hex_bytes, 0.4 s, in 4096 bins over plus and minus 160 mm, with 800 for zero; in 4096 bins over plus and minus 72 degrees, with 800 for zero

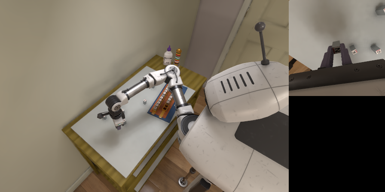R -149 868 499, -1 100 0, -42 0 91, 19. Base. Camera 967, 1 76 65, 100 -1 0

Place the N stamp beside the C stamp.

28C8BA7D18017F86CEFED800800800
